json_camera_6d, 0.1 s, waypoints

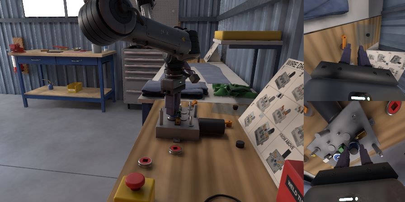R 78 33 786, 0 95 31, -57 26 -78, 33. L 179 -130 1044, 61 78 15, 67 -41 -62, 24. Base. Camera 359, 0 -95 -31
{"right": {"position": [0.078, 0.033, 0.786], "rotation": [0.822, 0.176, -0.542, -0.570, 0.257, -0.781], "gripper": 0.033}, "left": {"position": [0.179, -0.130, 1.044], "rotation": [0.423, -0.478, 0.770, 0.671, -0.405, -0.621], "gripper": 0.024}, "base": [0.000, 0.000, 0.000]}

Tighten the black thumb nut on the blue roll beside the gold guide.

{"right": {"position": [0.078, 0.032, 0.787], "rotation": [0.999, -0.018, 0.046, 0.049, 0.315, -0.948], "gripper": 0.033}, "left": {"position": [0.178, -0.129, 1.044], "rotation": [0.428, -0.479, 0.766, 0.669, -0.402, -0.625], "gripper": 0.024}, "base": [0.000, 0.000, 0.000]}
